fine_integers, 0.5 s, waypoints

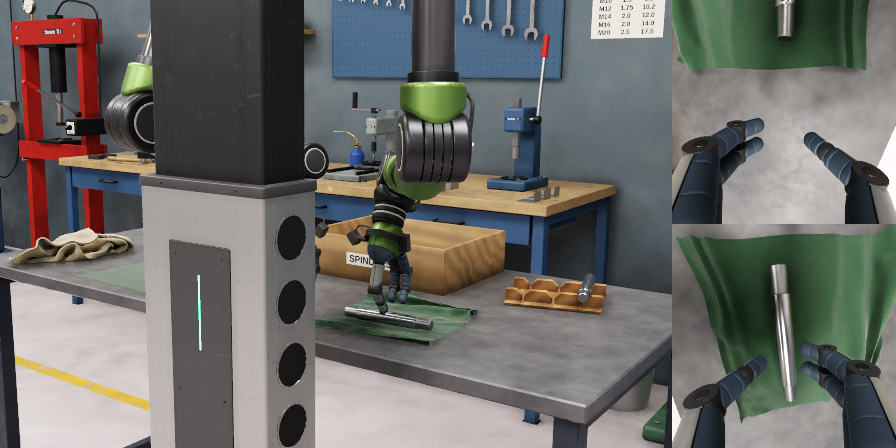R 266 -40 50, 16 1 -99, 98 8 16, 36, tips 0 -27 146, 12 26 147, -12 26 147. L 246 164 60, 21 0 -98, -98 -1 -21, 43, tips 0 30 145, 12 -30 147, -12 -30 147. Base. Camera -1011 -862 458, 79 59 -17, 60 -80 0
26608,-4025,5009,20534,22271,1775,3584,0,-2720,14557,1152,2550,14695,-1151,2598,14675,24597,16410,6033,-21157,21004,-2265,4294,0,3035,14534,1152,-2975,14687,-1152,-2961,14676,0,0,0

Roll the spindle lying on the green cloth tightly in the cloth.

23678,-9029,4944,20536,22263,1759,3601,0,-2674,14591,1152,2537,14701,-1152,2623,14672,22226,11474,5233,-21254,20988,-2130,2686,0,1985,14320,1151,-2021,14520,-1151,-2048,14508,7,0,1
